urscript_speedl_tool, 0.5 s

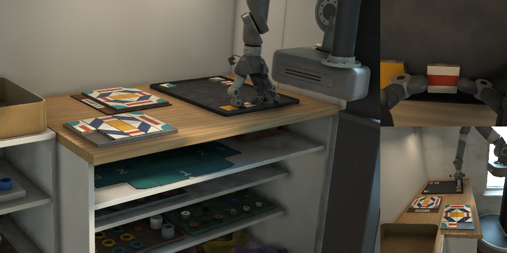R 219 483 1809, -1 100 0, 78 1 62, 41, tips 0 -35 158, 30 113 166, 0 30 160, -30 112 167. Base. Camera 498, 1 30 95, 100 -4 0

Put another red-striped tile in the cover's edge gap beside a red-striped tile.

speedl(in_tool([0.000, 0.000, -0.022, 0.00, 0.00, 0.00]), a=5)
rq_move(211)
set_thumb([0.000, 0.005, -0.001])
set_index([0.000, -0.011, 0.008])
set_middle([0.000, -0.010, -0.003])
set_ring([0.000, -0.019, 0.010])
set_base([0.000, 0.000, 0.000])
